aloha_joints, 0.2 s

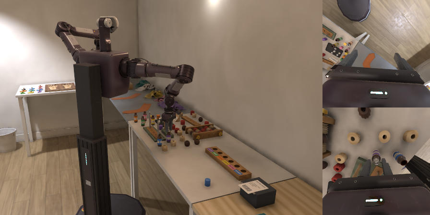R joints 88 75 -125 122 -58 -20 -137, 305 -310 95, 0 0 -100, -100 3 0, 32. L joints 5 135 3 116 -74 43 122, 372 396 445, 0 0 -100, 0 100 0, 110. Torso joints 841. Base. Camera -1177 -1282 809, 78 55 -30, 57 -82 0
[0.084, 2.352, 0.045, 2.026, -1.287, 0.749, 2.123, 1.00, 1.528, 1.318, -2.180, 2.136, -1.006, -0.341, -2.386, 0.29, 0.841, 0.000, 0.000, 0.000]

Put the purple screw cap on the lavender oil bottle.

[0.083, 2.351, 0.045, 2.026, -1.286, 0.749, 2.123, 1.00, 1.530, 1.317, -2.178, 2.137, -1.011, -0.339, -2.378, 0.29, 0.841, 0.000, 0.000, 0.000]
